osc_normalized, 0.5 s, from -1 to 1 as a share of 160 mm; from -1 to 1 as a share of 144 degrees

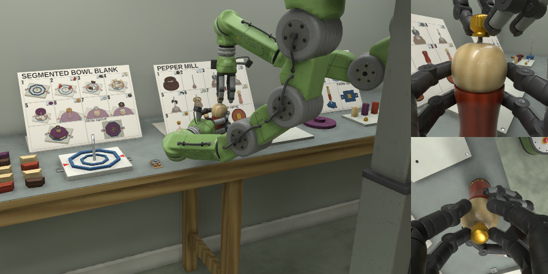R 593 49 197, 0 0 -100, -88 48 0, 15, tips 18 -15 147, 18 15 146, -18 16 146, -18 -16 147. L 601 66 128, 37 -92 14, -93 -38 0, 49, tips 19 32 146, 18 -33 146, -18 -30 146, -18 29 146. Base. Camera -634 949 603, 78 -52 -34, -55 -83 2

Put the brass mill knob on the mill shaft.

[-0.015, -0.001, -0.021, 0.000, 0.000, -0.038, 0.76, 0.000, 0.000, 0.000, 0.000, 0.000, 0.000, 0.000, -0.009, -0.001, 0.000, 0.015, -0.008, 0.000, 0.000, 0.000, 0.000, 0.000, 0.000, 0.46, 0.000, 0.000, 0.000, 0.000, 0.000, 0.000, 0.000, 0.000, 0.000, 0.000, 0.000, 0.000, 0.000, 0.000, 0.000]
